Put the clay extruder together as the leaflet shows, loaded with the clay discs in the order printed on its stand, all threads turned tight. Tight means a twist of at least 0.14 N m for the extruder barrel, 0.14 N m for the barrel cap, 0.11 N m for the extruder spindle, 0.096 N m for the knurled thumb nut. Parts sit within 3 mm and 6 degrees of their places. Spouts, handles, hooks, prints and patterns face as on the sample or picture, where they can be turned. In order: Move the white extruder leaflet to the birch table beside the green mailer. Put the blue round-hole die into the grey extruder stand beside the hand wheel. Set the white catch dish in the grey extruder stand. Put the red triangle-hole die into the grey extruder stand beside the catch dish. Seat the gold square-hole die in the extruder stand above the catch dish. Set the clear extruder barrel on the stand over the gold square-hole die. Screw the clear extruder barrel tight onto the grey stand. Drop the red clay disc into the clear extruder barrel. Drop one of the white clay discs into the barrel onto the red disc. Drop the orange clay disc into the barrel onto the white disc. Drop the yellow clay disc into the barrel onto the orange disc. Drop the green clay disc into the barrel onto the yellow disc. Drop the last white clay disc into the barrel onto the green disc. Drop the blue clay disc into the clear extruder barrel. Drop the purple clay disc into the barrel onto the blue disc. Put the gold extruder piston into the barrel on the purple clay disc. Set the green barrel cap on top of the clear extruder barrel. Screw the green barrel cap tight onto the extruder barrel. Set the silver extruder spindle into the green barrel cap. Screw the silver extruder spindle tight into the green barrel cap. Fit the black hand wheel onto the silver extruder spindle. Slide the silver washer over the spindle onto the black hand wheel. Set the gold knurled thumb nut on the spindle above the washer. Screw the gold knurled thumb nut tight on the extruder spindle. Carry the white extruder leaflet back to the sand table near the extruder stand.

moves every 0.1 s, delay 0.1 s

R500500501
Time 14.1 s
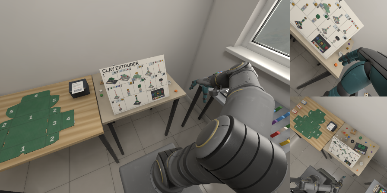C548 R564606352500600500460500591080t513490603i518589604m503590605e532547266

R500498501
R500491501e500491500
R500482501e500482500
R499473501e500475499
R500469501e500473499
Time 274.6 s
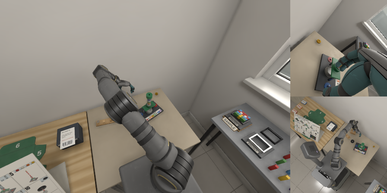C548 R467638387503600503596496527049t513508604i518570606m503571605e480577310

R454523506500477500500
R456526506500477500500
R459529505500479501500
R464532504500481501500
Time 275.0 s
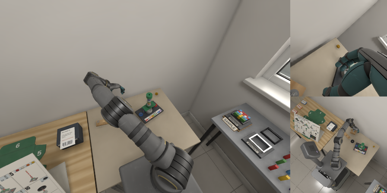C548 R450646389502600504586496551049t513508604i518570606m503571605e475585310

R474531503500487501500
R484527502
R493517501500497501500
hold
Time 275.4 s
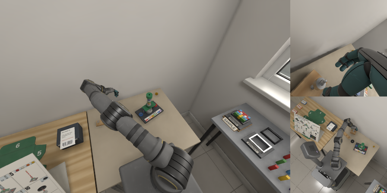C548 R440656390501600504575497566049t513508604i518570606m503571605e472593312

hold
hold
hold
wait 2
R502499501
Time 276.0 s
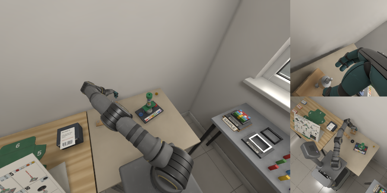C548 R439658390500600504575497566049t513508604i518570606m503571605e472594312

hold
hold
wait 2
R502505500t500505500i500495500m500495500
R502510499
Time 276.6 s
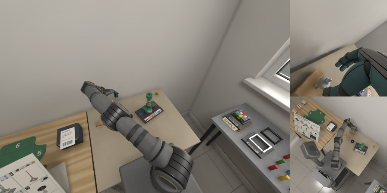C548 R440658391500600504575497566049t513508604i518570606m503571605e472594312

R502518499500500499500t500505500i500495500m500495500
R501522500t500501500i500499500m501500500
R500522500t500506499i500495499m500498499
R501518500t500501500i500498500m500498500
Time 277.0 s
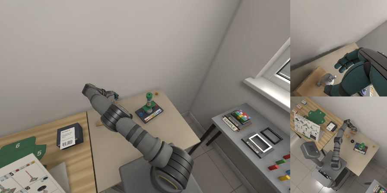C548 R440663390501600504575496566039t513513604i518565606m503566605e472597312

R501511500t500504500i500496500
Rt501511499i500493499m500496500
Rt500499500i500501500m500499500
Rt500497500
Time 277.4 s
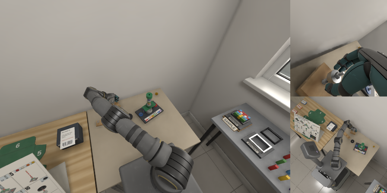C548 R440668390501600504575496566030t513519604i518560605m503563605e471599312

hold
hold
hold
hold
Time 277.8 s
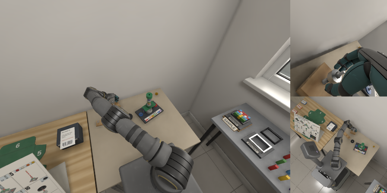C548 R440668390501600504575496566034t513516604i518563605m503563605e471599312

hold
hold
hold
hold
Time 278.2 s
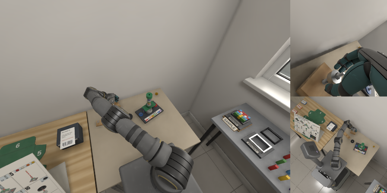C548 R440668390501600504575496566034t513516604i518563605m503563605e471599312

Rt500504500i500496500m500497500
Rt500505500i500495500m500496500
Ri500495500m500495500
R501499501t500504500i500495500m500496500
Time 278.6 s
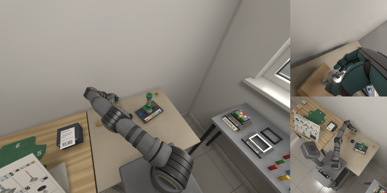C548 R440668390501600504575496566029t513519604i518560605m503561605e471599312

R501499501500499500500t500503500i500495500m500495500
Rt500503500i500495500m500495500
Rt500498500i500500499m500495500
R501499500m500495500
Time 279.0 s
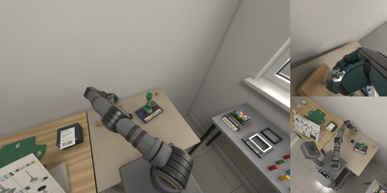C548 R440668391501600504574496567022t513521604i518556606m503555605e471599312

R501493500t500505499i500496499m500500499
R501485500t501513497i499492499m500500499
R501471500
R503459500i499492498m500498500
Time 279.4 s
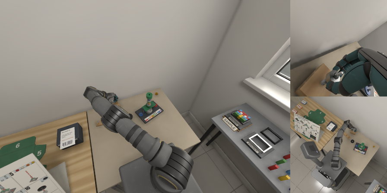C548 R440666390501600504574496567020t513521604i518555605m503554605e471598312

R509447500t501512497i500490497m500497499
R517440499t501513497i500488497m500496499
R528439497t501515496i500488496
R538442496t502516496i499488496
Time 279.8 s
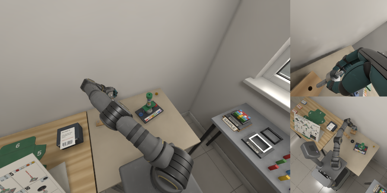C548 R442651390501600504574496567019t512522604i518555606m503553605e473588310

R547449495500501500500i499488496
R553455495
R559462494
R563467494
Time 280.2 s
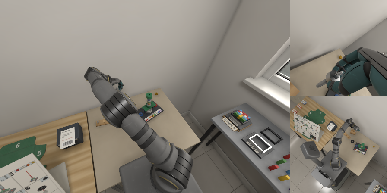C548 R456633389501600504574496567019t512522604i518554606m503553605e481571303

R565473493
R567478493500501500500
R568483493
R567488493
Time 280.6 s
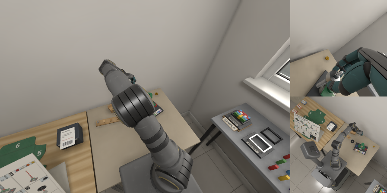C548 R478623387501600505575496566019t512522604i518554606m503553605e493558297

R561493494
R553497495
R540502496
R527504497
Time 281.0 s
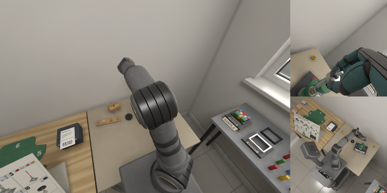C548 R499620384500600505575497566019t512522604i518554606m503553605e505551292

R515504499
hold
R502501500
hold
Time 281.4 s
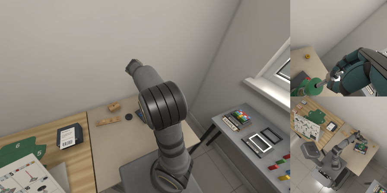C548 R506621384501600505575496566019t512522604i518554606m503553605e508550291

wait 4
R500499501
hold
R500500501
R500500501t504516496i499487496
hold
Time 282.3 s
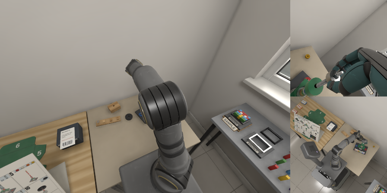C548 R506621384501600505575496566019t512522604i518554606m503553605e508550291

hold
hold
hold
hold
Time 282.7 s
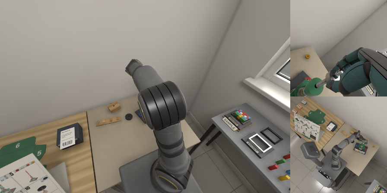C548 R506621384501600505575496566019t514522605i518555606m503553605e508550291

Rt501515495m501498499
hold
R501500500500498501500
R502501500501494501500
R503502499502491501500
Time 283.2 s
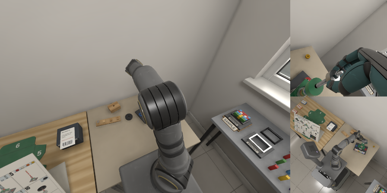C548 R506621384501600505575497566019t513522604i518555606m504553605e508550291

R503503499502490501500
R502504499502492501500
R501504500
R501504501
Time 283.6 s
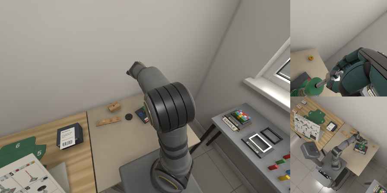C548 R506622383499600507568496573019t513522604i518555606m504553605e511549289

R501503501
R501503501
R501504500
R500506500
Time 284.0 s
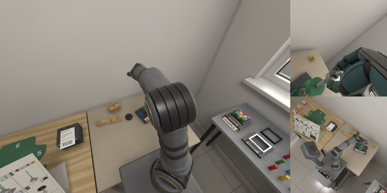C548 R507624383498600507567496575019t513522604i518555606m504553605e511549289

R500508500
R500507501
hold
hold
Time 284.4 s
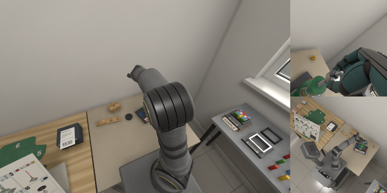C548 R506626383498600507567496575019t513522604i518554606m504552605e510549289

R501502501
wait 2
R501502500500510500500t501519495i500485495
R501502500499522500500t502521494i499484494
R501502500499539500500m500497499
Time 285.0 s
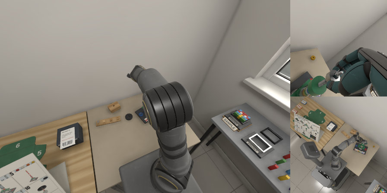C548 R506626384498600508568496573019t513522604i518554606m504552605e510549290

R501502500499551500500
R500502499500559500500t503521493
R500502499500562500500
R500502499500563500500
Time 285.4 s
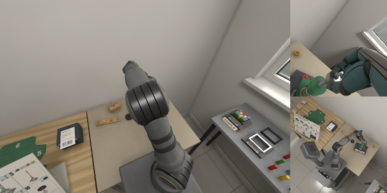C548 R507626383502600507596496529019t512521604i517553605m504552604e499555297

R499502499499561500500
R499503499499552500500
R499503499499541500500
R500502499499526500500
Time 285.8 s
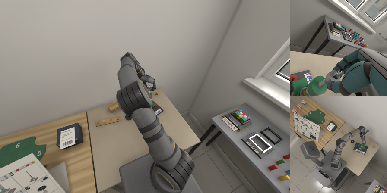C548 R506626383506600505592496461018t512522604i517553605m504552604e491569312

hold
hold
hold
hold
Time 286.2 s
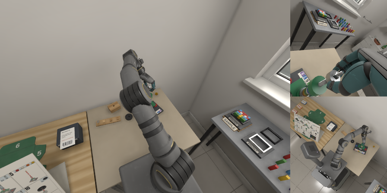C548 R506626383507600503581496442018t512522604i517553605m504552604e491574317

Rt502511498i500492498m500499500
R500502500500499500500t499500500i500499500m500499500
Rt500499500i500501500m500501500
R500502500500497500500t500499500i500502500m500502500
R501501500499489500500t500499500i500502500m500503500
R501500500499477500500t500498500i500502500m500503500
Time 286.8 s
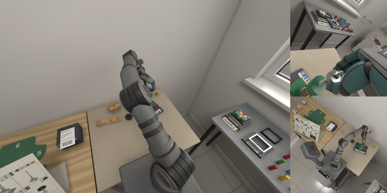C548 R506627383507600503582496443022t512519605i517555606m504553605e491573317

R502500500500461500500t500495499i500506499m500507500
R502499501500446501500t501496500i500505500
R502499501500437500500t501499500m500505500
R501499501499433500500
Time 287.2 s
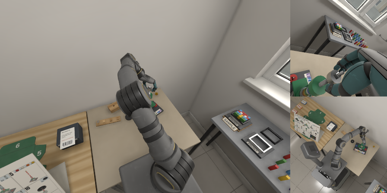C548 R507627383505600505597496478032t512516604i517560605m504559605e491565308

R500500501499432500500
R500500501499432500500t500501500
R499500501500432500500
R499500501500434500500
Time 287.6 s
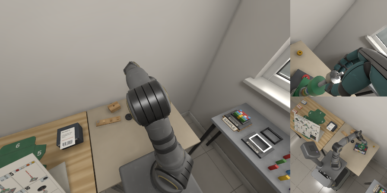C548 R507626384501600506584496554033t513516604i517562606m503562605e503552294

R499500501500443500500
R499500501500453500500
R500500501500461500500
R501499501500464500500
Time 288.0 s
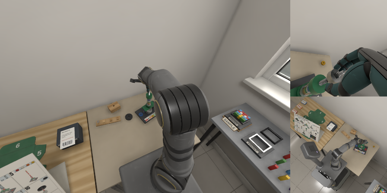C548 R506627383497600504530497595032t513517604i517562606m503562605e517548286

R501499502500465500500
R501499502501466500500
R500499502501466500500
R499499501501463500500
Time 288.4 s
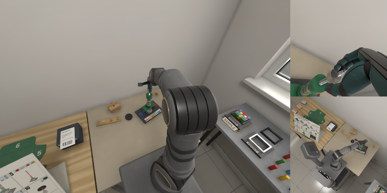C548 R506627383496600502489498599032t513517604i517562606m503562605e520547286

R498499501500453500500
R498499502500443501500
R498498502501436501500
R499499502501433502500
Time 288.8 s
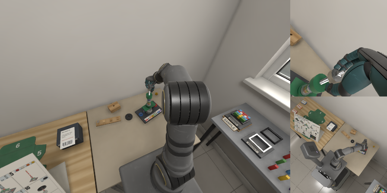C548 R506627383496600499442499582032t513517604i517562606m503562605e519549293

R499499501501432501500
R500500500501432501500
R501500499500432501500
R501501498500435501500
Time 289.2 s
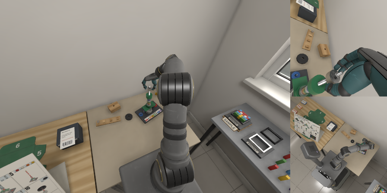C548 R505626384497600498401498516032t513517604i517562606m503562605e519557311

R501500499500445500500
R501500499500458500500
R500499500500475500500
R500500500499488500500
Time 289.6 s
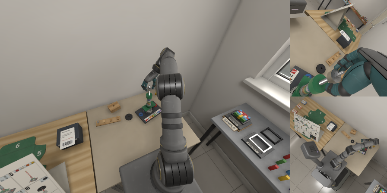C548 R506627383499600497413497451032t513517604i517562606m503562605e519569324

hold
hold
R500499500500500500500
hold
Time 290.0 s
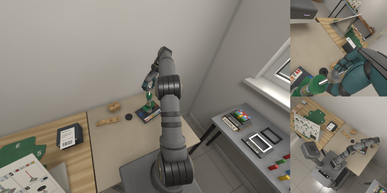C548 R506627383499600496419497442032t513517604i517562606m503562605e519571326

hold
Rt500503500i501496500m500498501
R500500500500501500500t500505500i501494500m500496501
Ri500494500m500496500
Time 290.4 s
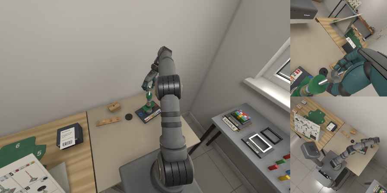C548 R506626383499600496419497442029t513518604i518559606m504561605e519571326

R500500500500501500500t500504500i500494500m500494500
R501500500500501500500t500504500i500498500m500494500
R501500500500503500500t500499500m500495500
R501500500500511500500
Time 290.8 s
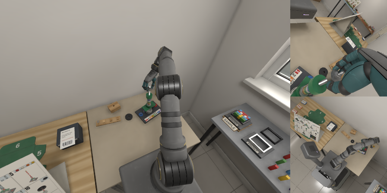C548 R506626383499600496418497443022t513521605i518556606m503555606e519571326

R500500500500523500500t501508498i499491498m500498499e498485486
R501500500500540500500t501516496i499488496m500495497
R500499500500555500500t502518495i499487496m500494497
R501499500500565500500
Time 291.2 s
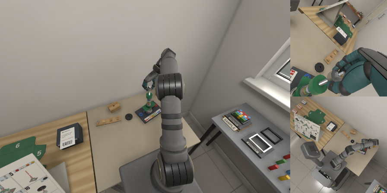C548 R506627383498600496404497471019t512522604i518554606m503553605e519566322

R501499500500568500500i499487496
R501499500500569500500t502520494i499486495
R501499500500569500500t503522493i499485494m501494497
R501499500501565500500
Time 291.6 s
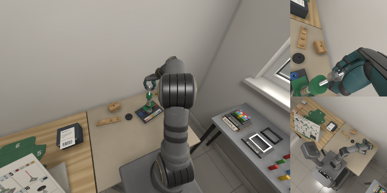C548 R506626383496600498412498548019t512522604i517554606m503553605e519554305

R501500500500561499500
R501500500500554499500m500493498
R501499500501545500500
R500499501502538500500
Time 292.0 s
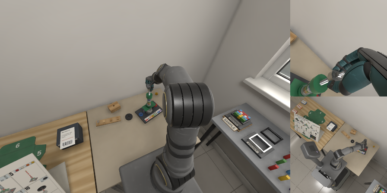C548 R506627383497600500464499593018t512523604i517555605m503554605e520548289

R500499501501535500500
R500500501500535499500
R500500501500537499500
R500499501500540498500
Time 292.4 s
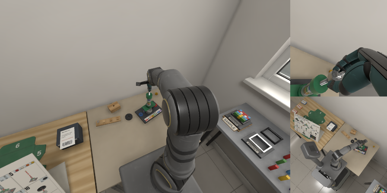C548 R505627383496600502506498600018t512523604i517555605m503554605e520547285

R501499501501544498500
R501499502501553498500e466508516
R501499501501561498500
R501499501500567498500
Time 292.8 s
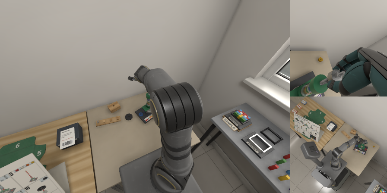C548 R506627383498600503557498582018t512523604i517555605m503554605e514548288

R501499501500569498500
R501499501500570499500
R500500500500567499500
R500500500500557499500
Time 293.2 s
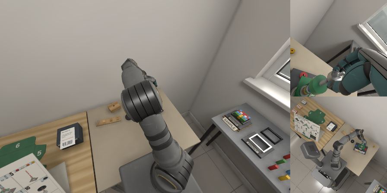C548 R506627384502600504599497516018t512523604i517554605m503553605e497557299

R500500500499543500500
R500500500499526500500
hold
hold
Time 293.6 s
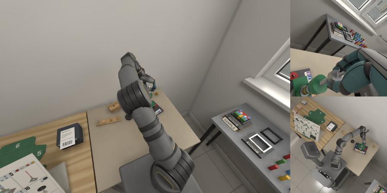C548 R506627383504600502595497468018t512523604i517554605m503553605e491568311

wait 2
Rt502515496i500489497m500495498
Rt501504499i500497499m500499499
R501499500500499500500t500499500i500501500m500501500
R501499500500497500500t500499500i499501500m500501500
R501499501500488500500t500498500i499502500m500502500
